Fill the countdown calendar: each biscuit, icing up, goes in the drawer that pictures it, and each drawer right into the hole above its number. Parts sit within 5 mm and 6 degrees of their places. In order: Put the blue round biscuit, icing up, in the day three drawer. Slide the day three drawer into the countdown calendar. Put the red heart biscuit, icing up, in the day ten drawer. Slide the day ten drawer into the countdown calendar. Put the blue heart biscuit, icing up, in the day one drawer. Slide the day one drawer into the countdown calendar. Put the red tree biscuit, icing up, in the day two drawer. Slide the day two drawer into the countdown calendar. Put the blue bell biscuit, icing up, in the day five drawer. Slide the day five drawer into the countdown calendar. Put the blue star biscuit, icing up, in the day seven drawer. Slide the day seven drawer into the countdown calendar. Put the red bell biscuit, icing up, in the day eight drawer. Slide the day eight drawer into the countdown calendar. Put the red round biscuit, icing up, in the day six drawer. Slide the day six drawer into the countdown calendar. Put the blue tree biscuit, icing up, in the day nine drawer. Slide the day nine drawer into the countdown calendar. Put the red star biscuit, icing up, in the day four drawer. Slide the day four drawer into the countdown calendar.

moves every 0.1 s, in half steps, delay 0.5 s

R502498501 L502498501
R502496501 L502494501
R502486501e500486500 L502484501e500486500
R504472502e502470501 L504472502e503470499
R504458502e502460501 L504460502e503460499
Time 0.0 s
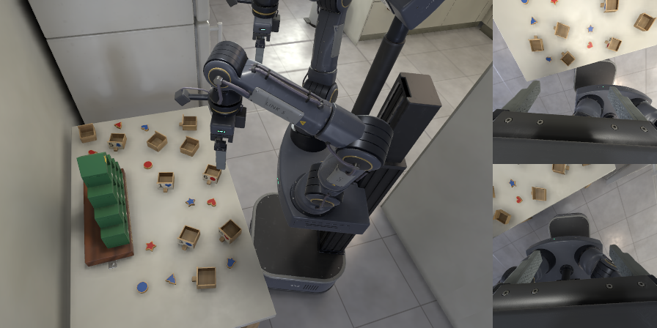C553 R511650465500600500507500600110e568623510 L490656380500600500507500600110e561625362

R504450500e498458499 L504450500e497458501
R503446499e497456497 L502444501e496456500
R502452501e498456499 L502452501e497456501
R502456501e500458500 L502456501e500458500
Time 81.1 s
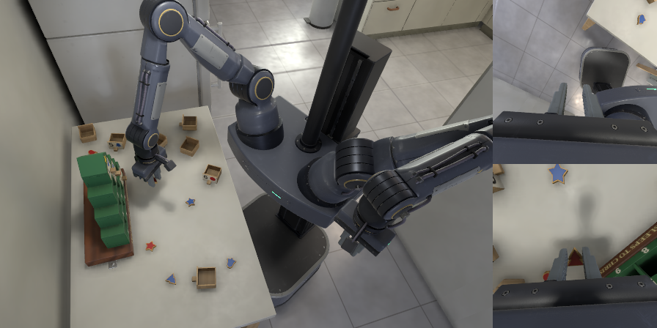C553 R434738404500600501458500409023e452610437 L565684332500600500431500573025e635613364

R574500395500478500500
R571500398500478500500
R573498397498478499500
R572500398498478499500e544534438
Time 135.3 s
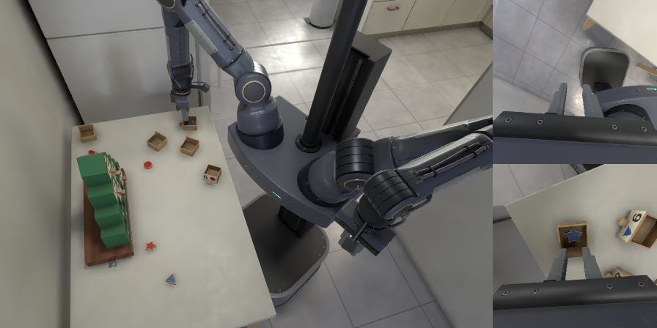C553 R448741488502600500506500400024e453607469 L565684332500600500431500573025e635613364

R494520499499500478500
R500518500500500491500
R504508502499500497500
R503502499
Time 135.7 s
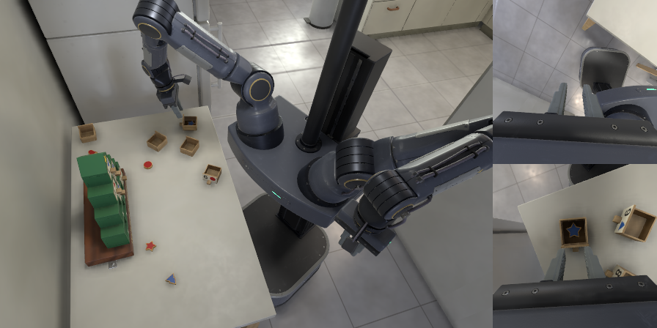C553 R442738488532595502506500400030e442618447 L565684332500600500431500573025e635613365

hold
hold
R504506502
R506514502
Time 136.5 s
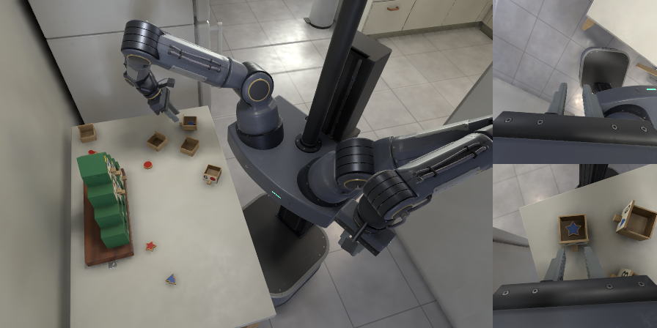C553 R440742488550587503506500400030e434631443 L565684332500600500431500573025e635613364

R504522502
R502512501
hold
hold
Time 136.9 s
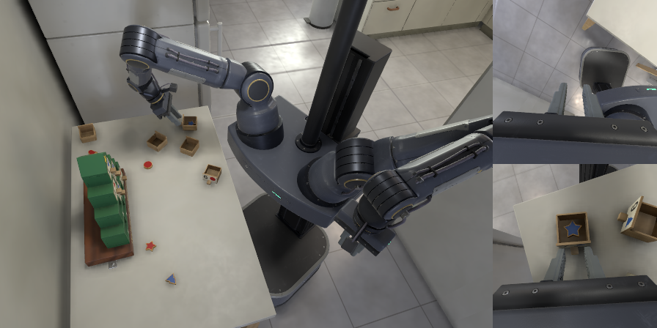C553 R441749488550586503506500400030e432634444 L565684332500600500431500573025e635613364

R500500500502500501478
hold
hold
hold
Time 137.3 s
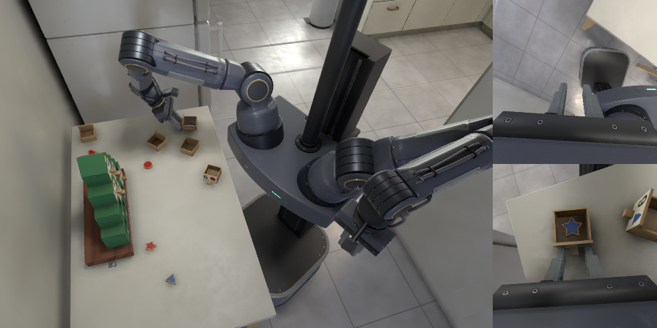C553 R442753488550586503506500400030e430639445 L565684332500600500431500573025e635613364

hold
hold
hold
R502498501500500500495
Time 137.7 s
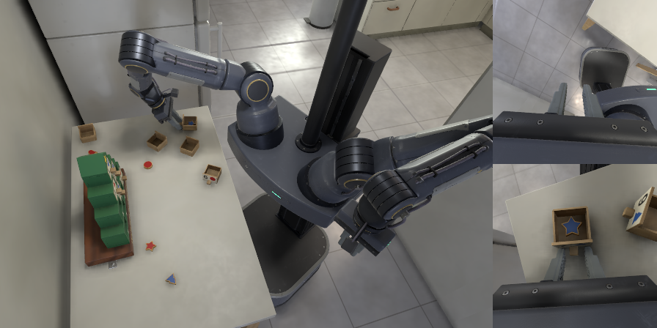C553 R442753488550587504506501400023e430639444 L565684332500600500431500573025e635613364

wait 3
R502492501
R502480501
R502464501
R502450501498498499500
R504444502494490499500
R502448501490482498500
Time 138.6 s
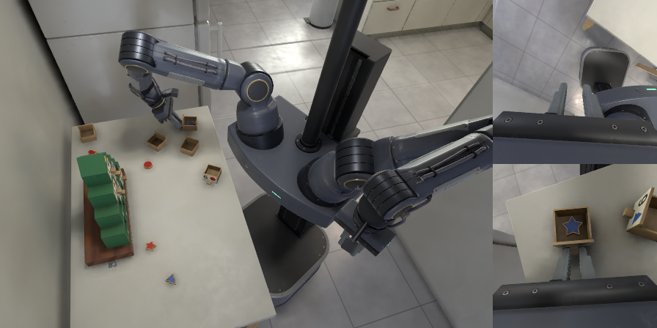C553 R442753488550587504506501400013e430639444 L565684332500600500431500573025e635613364

R503462503488470497500
R505480504488460497500
R504492506490452498500
R504498506494448498500
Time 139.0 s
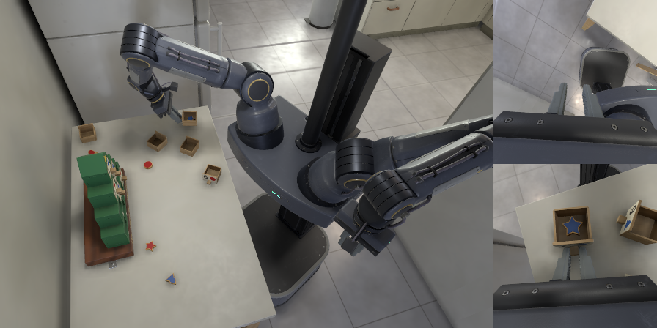C553 R442745488550587503508499400013e433633443 L565684332500600500431500573025e635613364

R503500508497446497500
R501500507498446499500
R500500509500448500500
R500498509502446501500
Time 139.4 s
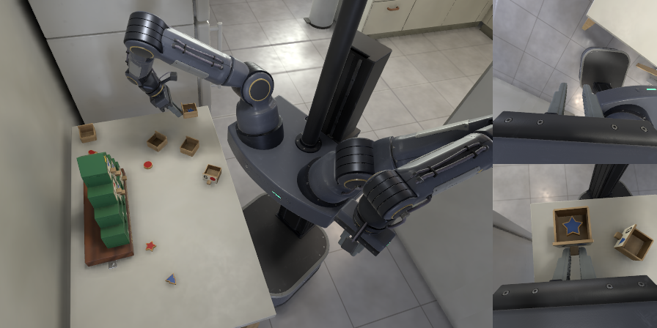C553 R442738489550586509532491406013e437625444 L565684332500600500431500573025e635613364

R501498507502448501500
R499500506500448500500
R499500506500446500500
R499500506499446502500
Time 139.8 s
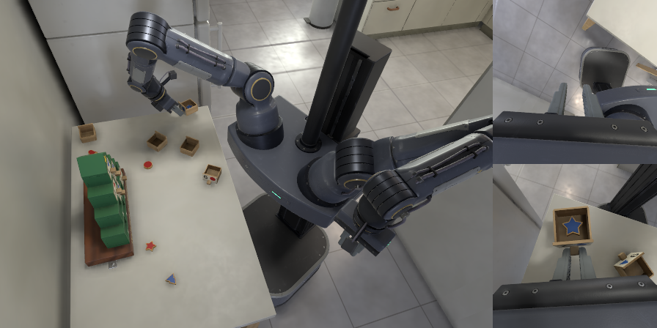C553 R442738490544586526566488426013e440623439 L565684332500600500431500573025e635613364

R498500506501448503500
R497500503502448505500
R497500492500446509500
R497500477500446511500
